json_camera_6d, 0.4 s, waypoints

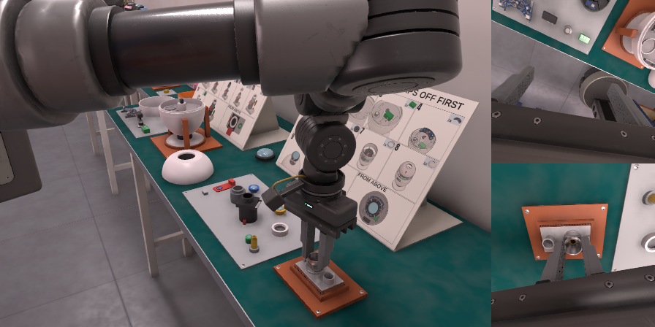R 117 152 683, 2 90 44, -62 -34 71, 24. L -373 -305 1221, 2 90 45, 63 33 -70, 110. Camera 1315, -2 -90 -45
{"right": {"position": [0.117, 0.152, 0.683], "rotation": [-0.781, 0.289, -0.554, -0.625, -0.336, 0.705], "gripper": 0.024}, "left": {"position": [-0.373, -0.305, 1.221], "rotation": [0.775, -0.297, 0.558, 0.632, 0.333, -0.700], "gripper": 0.110}}

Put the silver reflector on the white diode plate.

{"right": {"position": [0.116, 0.155, 0.684], "rotation": [-0.775, 0.292, -0.561, -0.632, -0.332, 0.700], "gripper": 0.039}, "left": {"position": [-0.373, -0.305, 1.221], "rotation": [0.775, -0.297, 0.558, 0.632, 0.332, -0.700], "gripper": 0.110}}
